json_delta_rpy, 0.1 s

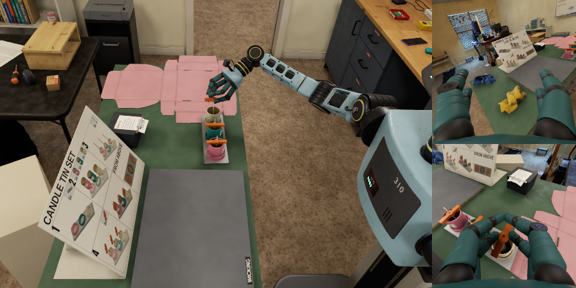R 502 -576 147, 73 42 -54, 51 -86 1, 0, tips 19 -7 131, 19 7 131, -19 15 131, -19 -16 131. L 381 307 286, 82 -55 -16, -58 -78 -25, 112, tips 19 66 131, 19 -66 131, -19 -66 131, -19 66 131. Base. Camera 557 478 920, -5 -71 -70, -100 3 5

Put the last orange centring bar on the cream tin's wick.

{"right": {"position": {"x": -0.3, "y": 0.5, "z": -1.2}, "rotation": {"roll": -0.1, "pitch": 0.2, "yaw": 0.0}}}
